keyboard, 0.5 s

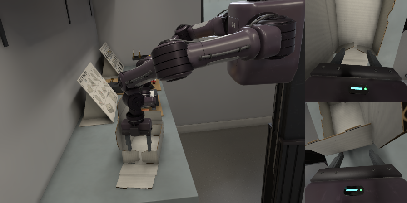R -82 559 1105, -1 85 -53, -95 16 27, 81. L -98 542 849, 1 100 0, 99 -1 -15, 69. Base. Camera 1476, -3 38 92, 100 8 0

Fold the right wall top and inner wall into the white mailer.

R> d6 r17 s26 i1 e8 l9 x1
